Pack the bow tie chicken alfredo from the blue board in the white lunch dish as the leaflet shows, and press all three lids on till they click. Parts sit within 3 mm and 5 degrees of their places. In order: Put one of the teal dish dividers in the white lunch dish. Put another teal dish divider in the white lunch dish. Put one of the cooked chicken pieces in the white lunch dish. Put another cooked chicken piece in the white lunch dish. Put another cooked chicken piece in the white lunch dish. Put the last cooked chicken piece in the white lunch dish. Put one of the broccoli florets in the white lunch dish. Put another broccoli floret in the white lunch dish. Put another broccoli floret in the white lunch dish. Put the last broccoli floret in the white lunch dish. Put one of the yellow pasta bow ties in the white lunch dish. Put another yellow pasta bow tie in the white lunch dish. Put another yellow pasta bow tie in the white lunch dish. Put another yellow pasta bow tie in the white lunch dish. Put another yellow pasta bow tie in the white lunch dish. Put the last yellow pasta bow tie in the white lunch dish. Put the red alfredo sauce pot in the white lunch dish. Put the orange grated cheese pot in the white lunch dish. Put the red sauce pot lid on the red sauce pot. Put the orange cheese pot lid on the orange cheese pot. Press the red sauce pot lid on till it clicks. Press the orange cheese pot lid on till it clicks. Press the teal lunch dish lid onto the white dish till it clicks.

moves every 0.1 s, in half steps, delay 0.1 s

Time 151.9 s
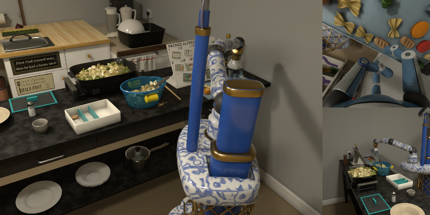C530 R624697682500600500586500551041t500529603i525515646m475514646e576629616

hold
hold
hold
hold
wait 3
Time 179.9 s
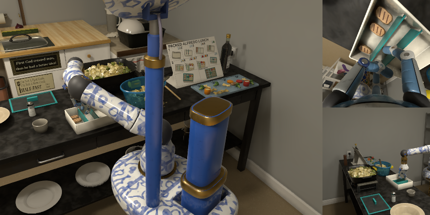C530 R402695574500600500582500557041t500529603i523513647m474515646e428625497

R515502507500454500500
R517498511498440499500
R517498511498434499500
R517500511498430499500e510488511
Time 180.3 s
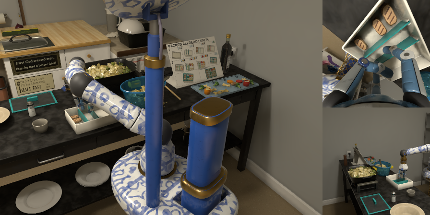C530 R405695576501600499553500585041t500529603i523513647m474515646e430622500

R516500508498430499500e509490508
R516500508498430499500e511488509
R515500510500430500500e512486508
R513498509501430498500e512486508
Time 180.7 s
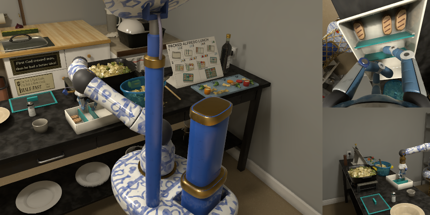C530 R409695578502600500498500600041t500529603i523513647m474515646e432619502

R515500507499430497500e512486508
R516502508498432499500e512486508
R518504509500436500500
R516512508500452500500
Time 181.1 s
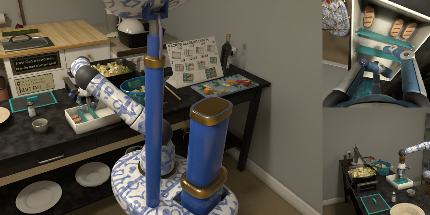C530 R412696580503600501456500590041t500529603i523513647m474515646e435616503

R513514509501472498500
R507510504501488498500
hold
hold
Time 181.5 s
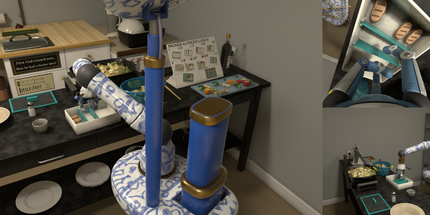C530 R414698581503600502445500583041t500529603i523513647m474515646e435616504

hold
hold
Ri513508501m485509501
Ri519511503m481511502
Ri519511503m481511502
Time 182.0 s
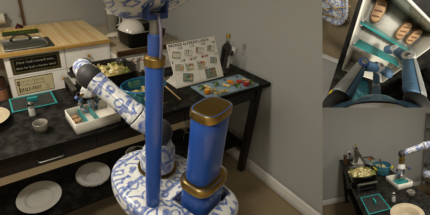C530 R414698581503600502445500583057t500529603i532519648m463522648e435616504

Ri519511500m481511499
Ri518511499m481511498
Ri515509499m481511496
Ri511506499m481511494
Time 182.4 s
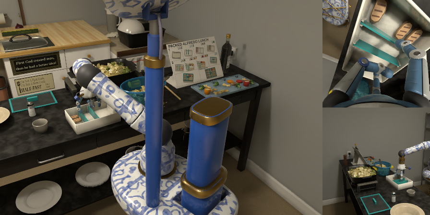C530 R414698581503600502445500583091t500529603i554532649m440535647e435616504

Ri508505499m482510493
Ri507504499m486508495
Rt500500499i506503499m490505496
Rt500500498i506503499m493504497
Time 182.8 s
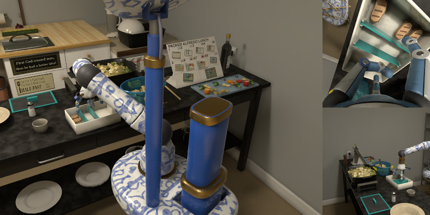C530 R414698581503600502445500583112t500529603i563537648m422545640e435616504

Ri505503499m493504497
Ri505503499m494504497
Rt500500501i504502499m494503497
Rt500499500m494503496
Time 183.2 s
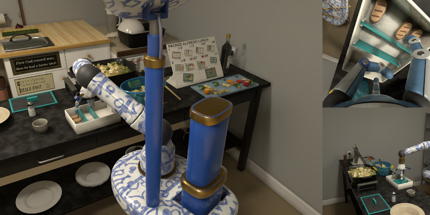C530 R414698581503600502445500583123t500528601i569540647m414550637e435616504

Rt500499498
Rt500499497m497502498
R500502500
R499524502501500503500
R497548501500500504500
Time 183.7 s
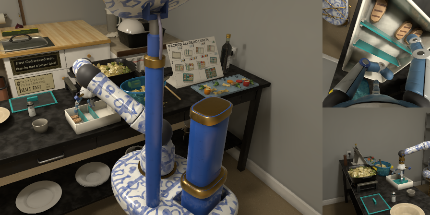C530 R414698581503600502445500583127t500528598i570541646m409552633e435616504

R497550501500500504500t500500502
R499536502t500501504
R500526500501500503500
R500518500
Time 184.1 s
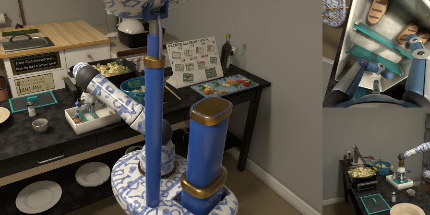C530 R413708581501600502445499583127t500528601i570541646m409552633e434619506

R500508500
hold
Ri501501501
Rt500500501
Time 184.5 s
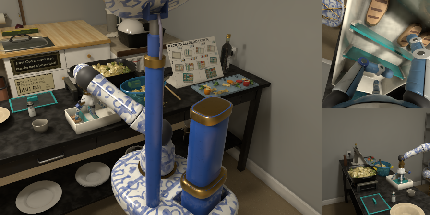C530 R413709581500600502445498583128t500529602i571541646m409552633e434619506

Rt500500503i500501501
Rt500500504i498500501
Ri497499500
Rt500500502i501501498
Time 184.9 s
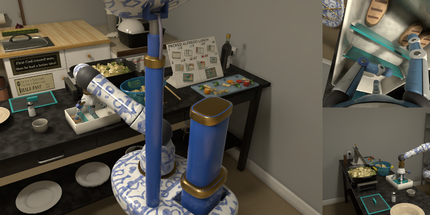C530 R413709581500600502445498583128t500529606i571542647m409552633e434619506

Ri504502497
R498502499t500500501i502500497
R497500498i500499499
Ri498499501
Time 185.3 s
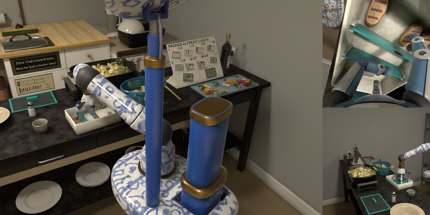C530 R413710581500600502445499583129t500528607i573542644m409552633e434619506

Ri498499502
R500500500
R500498500i498499502
R501474498i497499502e501494491
R501448498i497498503
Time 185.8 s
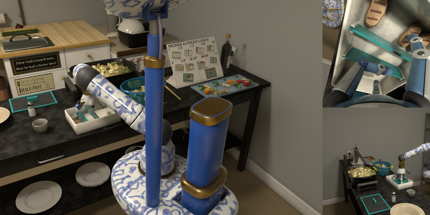C530 R413708581500600502445499583128t500528608i571541647m409552633e434619505

R501444498i499499501
R502456501
R500474500i501501499
R500490500
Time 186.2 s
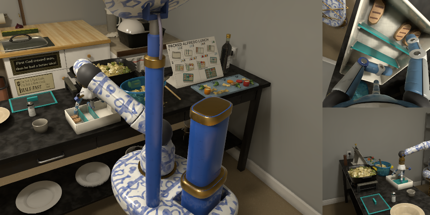C530 R413698581500600502445498583127t500528608i570540648m409552633e436615504

Ri501501499
hold
hold
R500464500
R500426500500498500500
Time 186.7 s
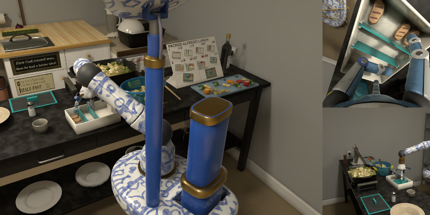C530 R413698581500600502445499583127t500528608i571541647m409552634e437614504

R499406502500488496500e517478496
R493406507501476491500e511488505
R481428519502458485500e502508523
R472452532504442479500e495526534
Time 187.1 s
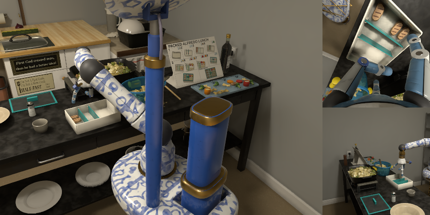C530 R412678582504600503435500576128t500528608i571541647m409552634e439611505

R466478538507434478500e486536536
R464494538510434480500
R464500538515434481500
R464502538516434482500
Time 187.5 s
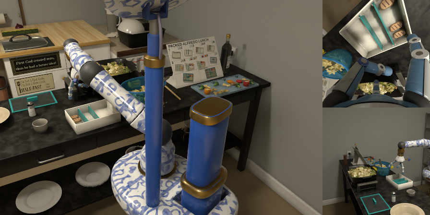C530 R405674589515598514408509538128t500528608i571541647m409552634e436618511

R461506539519432486500
R462516537519434489500
R470542533517446492500
R478566524515460495500
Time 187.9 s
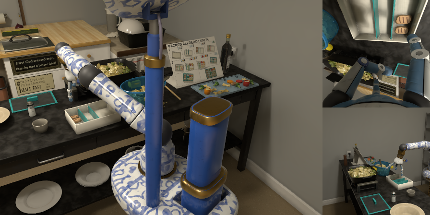C530 R397676598514593534402517494128t500528608i571541647m409552634e434620510

R489568514510476499500e480516480
R495552504504492500500e485516486
R500530500
hold
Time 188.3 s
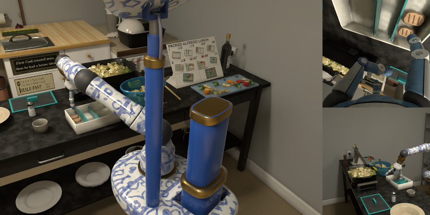C530 R394689601510591540404519481128t500528608i571541647m409552634e432623507

hold
hold
hold
R499522502
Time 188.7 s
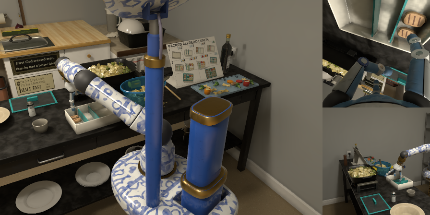C530 R394689601510591540404519481128t500528608i571541647m409552634e432623507

R497546501498500499500
R497554501
R498546499
R500530500
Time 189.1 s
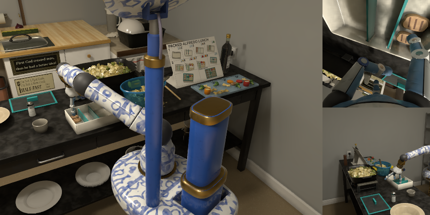C530 R394699601511591540404519481128t500528608i571541647m409552634e430627508

R500520500
R501512498
R501508498498500499500
R501506498
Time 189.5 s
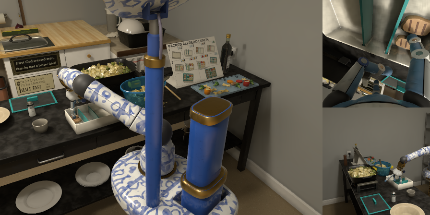C530 R394702601511591539404520481128t500528608i571541647m409552634e429628508

hold
R501502498
hold
hold
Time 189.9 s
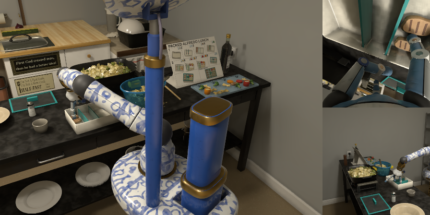C530 R394703600511591539404520481128t500528608i571541647m409552634e429629508

R500494500
R500466500
R500440500
R500438500
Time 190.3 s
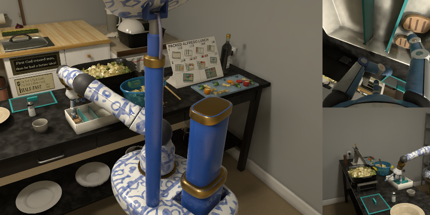C530 R394695600511591539404519481128t500528608i571541647m409552634e431626508

R502452501
R502474501500500500500
hold
R500498500
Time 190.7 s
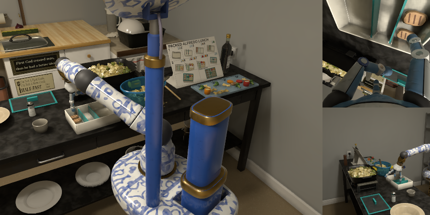C530 R394690600511591539404519481128t500528608i571541647m409552634e432623508

hold
hold
R500468500e503496499
R503438499499502502500e509488501
R514424490493516503500e515482510
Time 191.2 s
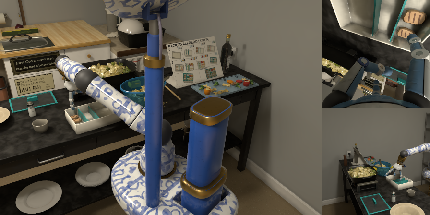C530 R394684600510592539404519481128t500528608i571541647m409552634e433622508

R529428481488532504500
R539448473484546506500
R548470466480556509500
R550486466481560511500
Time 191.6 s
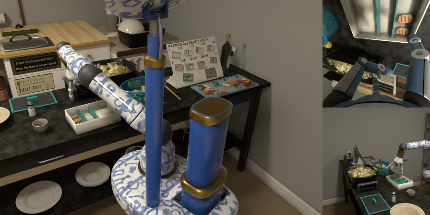C530 R402672595515596525401513509128t500528608i571541647m409552634e437618511

R549490465481560514500
R549490465482560517500
R550490466484560518500e519468486
R553492462486558517500e522462474
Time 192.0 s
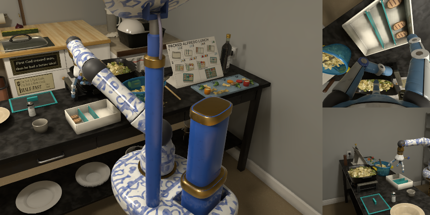C530 R413671587510599507413505549128t500528608i571541647m409552634e441611509

R552490460489554517500e526456467
R545492467493542515500
R534494477496528510500
R518498487498514503500
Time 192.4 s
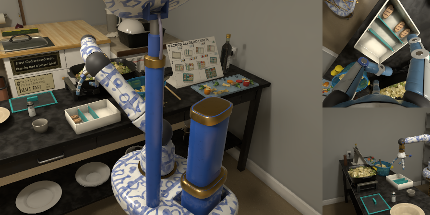C530 R421669580500600500432500574128t500528608i571541647m409552634e446603502

R506498494
hold
hold
hold
Ri497498500m511494508
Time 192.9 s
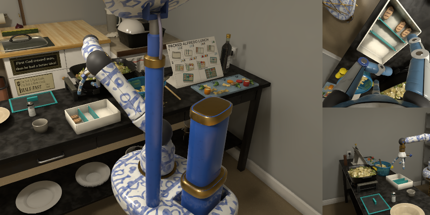C530 R422669579500600500434500575128t500528608i571541647m409552634e446602502

Ri483490505m517490511
Ri480488506m518490511
Ri480488504m519489509
Ri480488502m519489507
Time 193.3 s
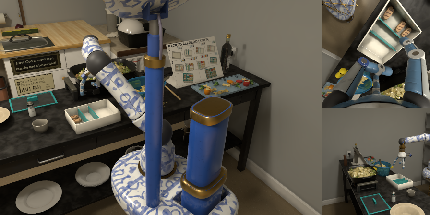C530 R422669579500600500434500575099t500529608i552530652m428541646e446602502

Rt500499495i483490500m519489506
Rt500499496i486492499m520489504
Rt500499496i489494498m520489502
Rt500499496i492495497m520488501
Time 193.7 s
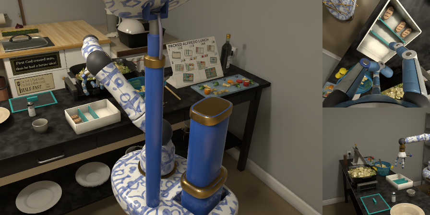C530 R422669579500600500434500575065t500528603i534519651m452528652e446602502

Rt500499496i493496497m516490499
Rt500500497i494497497m512493498
Ri495498497m508495497
Rm507496497
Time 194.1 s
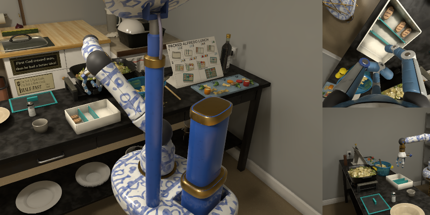C530 R422669579500600500434500575046t500527599i526515648m469518650e446602502

Ri499499499m506497497 B501496496
B503489490
Rt500500501 B505481482
R502500504t500500502 B506473474
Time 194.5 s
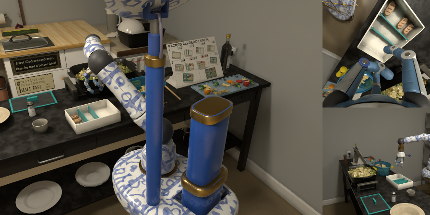C530 R427669586500600500436500577041t500528599i525514647m475515647e449602508

B507465467
Rt500501502 B509458461
B511451454
B512446449
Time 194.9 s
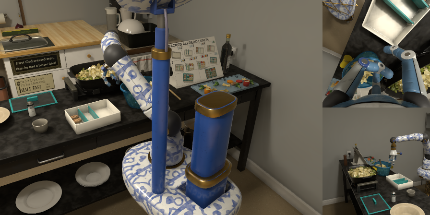C530 R450669610500600500445500583041t500528602i525514647m475515647e463602530

B512441444
B512436440
B513433437
B514430435
